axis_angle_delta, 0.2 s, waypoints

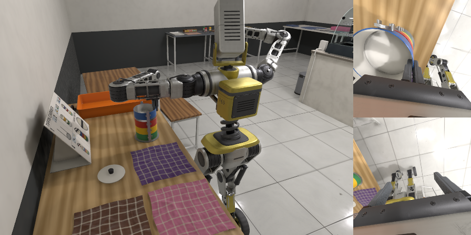R 347 -206 372, 0 0 -100, 0 -100 0, 110. L 292 304 173, 0 0 -100, 1 -100 0, 4. Base. Camera -862 620 760, 82 -32 -48, -37 -93 0

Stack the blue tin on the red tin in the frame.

right position: 0.0 0.0 0.0
left position: 0.0 0.0 -1.1; rotation: 0.17 0.07 0.98 1.0; gripper: 0.0
base: 0.0 0.0 0.0
